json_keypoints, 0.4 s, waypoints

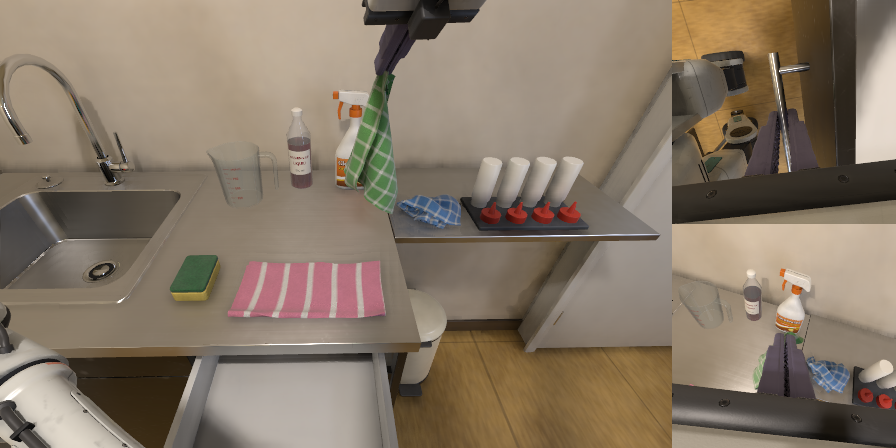R 681 -74 1289, 75 15 -64, 20 -98 1, 2. L 214 97 806, 9 -1 -100, 100 2 9, 12. Base. Head 0 37. Camera 157 0 1379, 80 0 -60, 0 -100 0
{"right": {"points": [590.5, -91.3, 1366.2, 678.6, -62.8, 1289.0, 683.0, -84.7, 1289.2]}, "left": {"points": [203.5, 98.3, 925.5, 229.9, 97.3, 807.4, 198.3, 96.8, 804.6]}, "base": [0.0, 0.0, 0.000], "head": [0.001, 0.648]}

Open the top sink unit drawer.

{"right": {"points": [590.4, -90.7, 1366.4, 678.4, -62.2, 1289.1, 682.9, -85.3, 1289.3]}, "left": {"points": [203.2, 98.2, 925.5, 237.0, 97.3, 808.0, 190.4, 96.8, 803.9]}, "base": [0.2, 0.0, 0.000]}
